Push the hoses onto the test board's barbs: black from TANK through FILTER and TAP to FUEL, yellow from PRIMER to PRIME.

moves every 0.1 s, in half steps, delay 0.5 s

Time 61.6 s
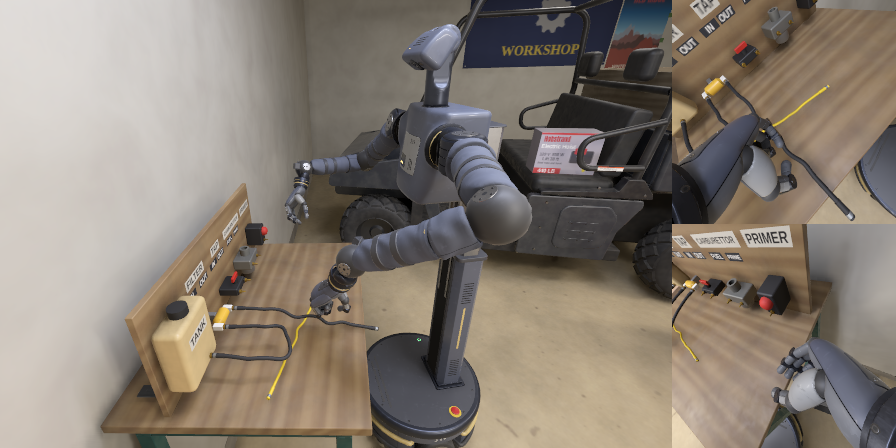C526 R465638543545564438412542479021t515529624i521565625m504565625r488565622l473568610e535602618 L499650417524597510590482459011t517471607i517434608m507456575r490460566l478461560e565557365

L532516502510558501500
L528516501510558501500
L524514501508552501500
L520512502506544501500
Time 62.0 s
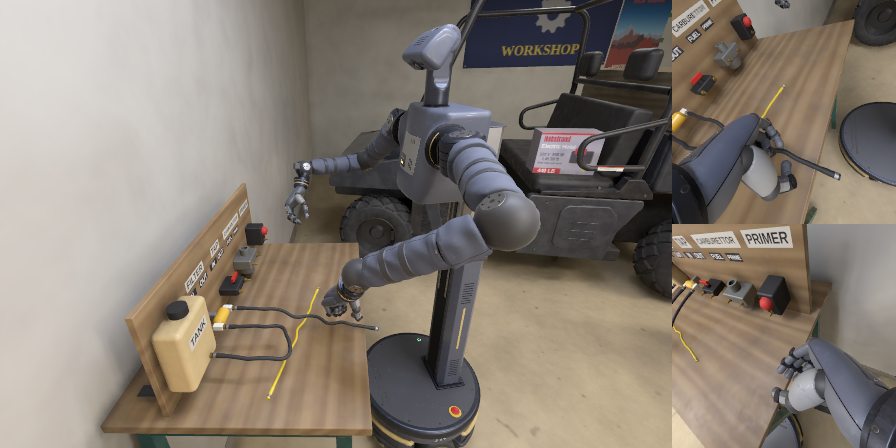C526 R465638543545564438412542479021t515529624i521565625m504565625r488565622l473568610e535602618 L508654417522597505564489424011t517471607i517434608m507456575r490460566l478461560e568559364

L512508501504532500500
L506504501504520500500
L504502500502510500500
hold
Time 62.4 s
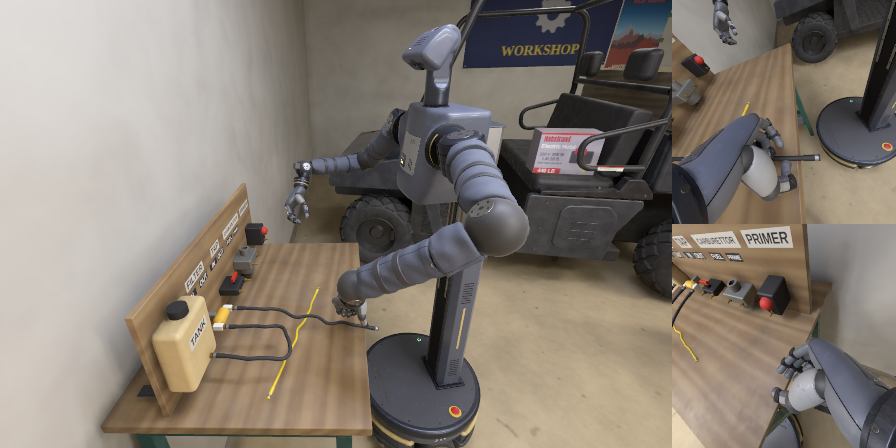C526 R465638543545564438412542479021t515529624i521565625m504565625r488565622l473568610e535602618 L516658417522598502526496403011t517471607i517434608m507456575r490460566l478461560e564562365

hold
hold
L502506500500502500500
L502514500500504502500
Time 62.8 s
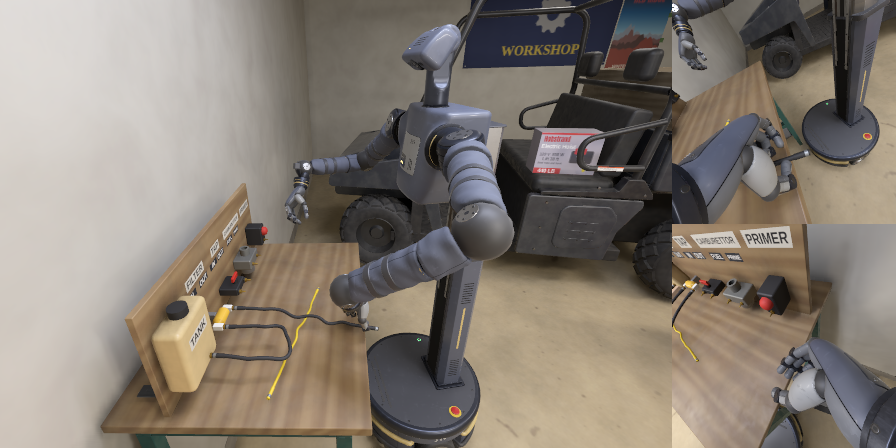C526 R465638543545564438412542479021t515529624i521565625m504565625r488565622l473568610e535602618 L519659417522598500501500400011t517471607i517434608m507456575r490460566l478461560e560564366

L502522500e490502503
L504524502500502504500
L502522502
L504520500500502500500t500496500i500504500
L502514498t500495500i500505500
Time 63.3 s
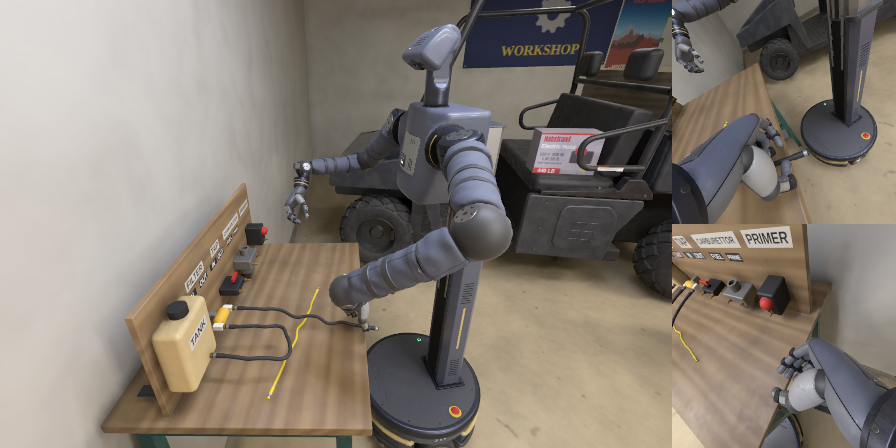C526 R465638543545564438412542479021t515529624i521565625m504565625r488565622l473568610e535602618 L519660417521598500499500400011t517471607i517434608m507456575r490460566l478461560e560565366

L502508500
L500504500i500505500
Li500505500
Lt500499500i501505500
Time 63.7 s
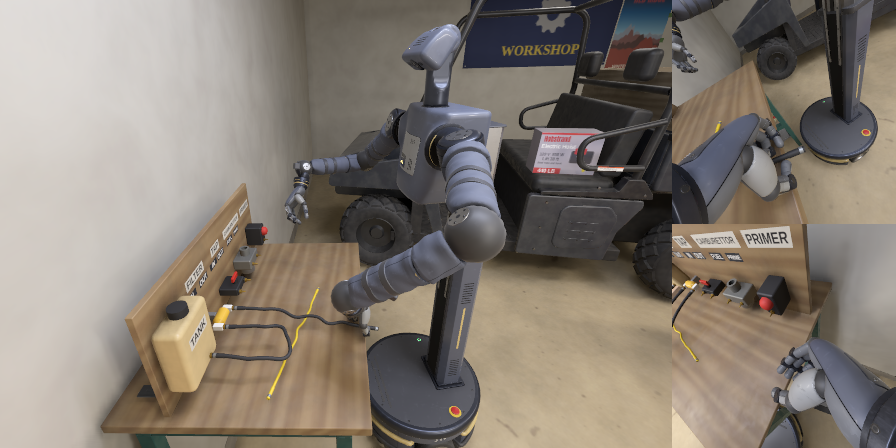C526 R465638543545564438412542479021t515529624i521565625m504565625r488565622l473568610e535602618 L519665418520598499497500400011t517471607i517434608m507456575r490460566l478461560e558566367

Lt500498500i501505500
Lt500497500i501505500
Lt500498500i500501500
L500502500t501490494i502511493m500500498r500500499l501500498
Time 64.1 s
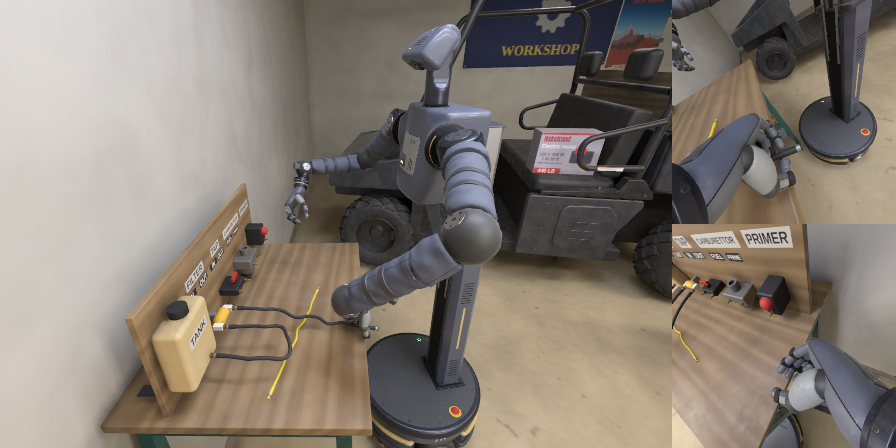C526 R465638543545564438412542479021t515529624i521565625m504565625r488565622l473568610e535602618 L520667418520598499496500400004t517467607i518439608m507456574r490460566l478461560e557567368

Lt502480487i504520486m500500497r500500497
R500500500 Lt504473480i506526478l501499497
L500498500t503478485i505522484m500500497r500500497
L500494502t502482489i504518488m500500497r500500497l501499497
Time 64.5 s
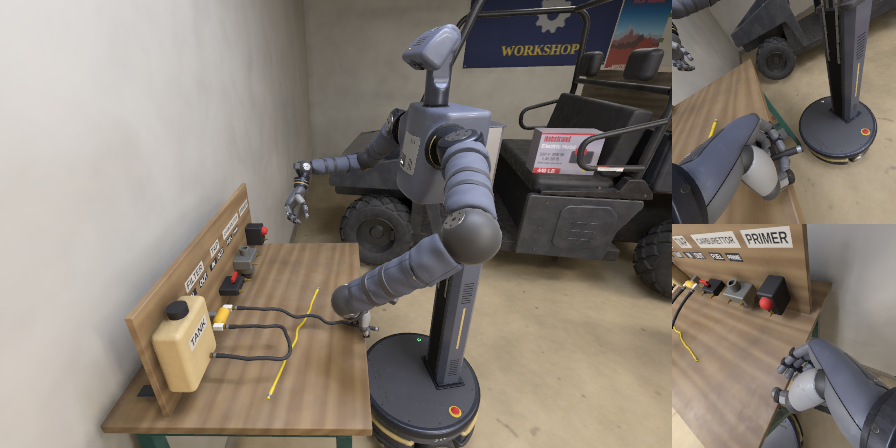C526 R465638543545564438412542479021t515529624i521565625m504565625r488565622l473568610e535602618 L520667418520598499496500400001t517466607i519444609m507456574r490460566l478461560e557567368

L498488504500498500500t501486492i503515491m500500497
L497478512500490496500t501488493i503513492m500500497r500500497l500500498
L495472524501482490500t501487493i503514492m500500497r500500497l500500498
L492470539500472484500t501486492i503515491m500500497l500500498
